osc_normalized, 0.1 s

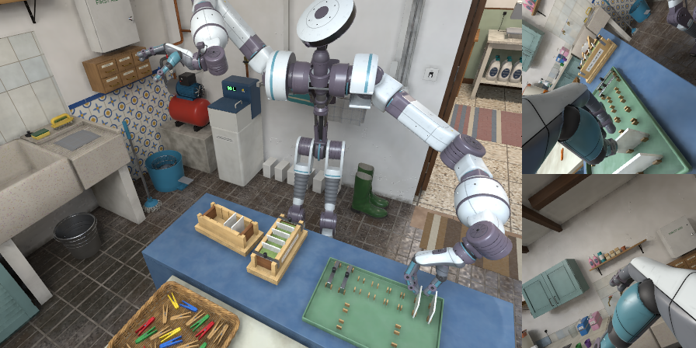R 472 -581 668, 68 -67 -30, -55 -73 39, 119, tips 21 -14 152, 30 130 154, 6 130 155. L 766 465 108, 36 -6 -93, 18 98 0, 11, tips 21 -42 153, 30 -73 155, 6 -73 155. Base. Camera 1494 212 1024, -76 -28 -58, -31 95 -5

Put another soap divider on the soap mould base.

[0.000, 0.000, 0.000, 0.000, 0.000, 0.000, -1.00, 0.000, 0.000, 0.000, 0.000, 0.000, 0.000, 0.000, 0.000, 0.000, 0.004, 0.000, -0.042, 0.000, 0.000, 0.000, 0.79, 0.000, 0.000, 0.000, 0.000, 0.000, 0.000, 0.000, 0.000, 0.000, 0.000, 0.000, 0.000]
